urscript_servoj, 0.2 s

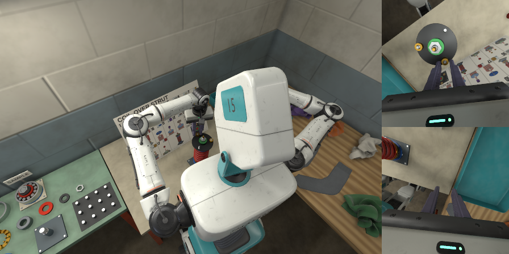R joints 104 76 -91 118 -81 99 22, 371 -350 1027, 0 0 -100, 36 -93 0, 36. L joints 108 2 -98 84 -71 85 -112, 418 -57 1025, 0 1 -100, 20 98 1, 25. Torso joints 388. Base. Camera -102 238 1856, 54 -27 -80, -42 -91 2
servoj([1.8164, 1.3206, -1.5944, 2.0634, -1.4156, 1.7353, 0.3911]) # right
rq_move(184) # right
servoj([1.8866, 0.0362, -1.7162, 1.4690, -1.2465, 1.4806, -1.9498]) # left
rq_move(206) # left
set_torso([0.388])
set_base([0.000, 0.000, 0.0000])

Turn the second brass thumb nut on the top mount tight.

servoj([1.8153, 1.3211, -1.5953, 2.0640, -1.4169, 1.7334, 0.3909]) # right
servoj([1.9238, 0.0471, -1.7621, 1.4850, -1.2037, 1.4439, -1.4848]) # left
set_torso([0.389])
set_base([0.000, 0.000, 0.0001])
